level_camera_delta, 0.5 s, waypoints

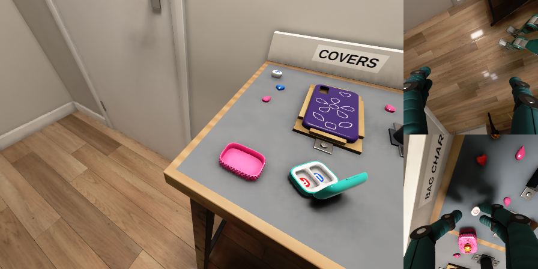R 495 146 195, 0 100 2, -11 2 -99, 28, tips 0 -23 145, 12 22 146, -12 22 146. L -391 -42 229, 0 100 0, 52 0 -86, 126, tips 0 75 145, 12 -74 147, -12 -74 147. Base. Head -6 45. Camera 194, 0 70 71, 100 0 0

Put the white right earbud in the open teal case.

R497500500501419498501i500501501m500501501 L501500500501500500500 B500500500 E501500
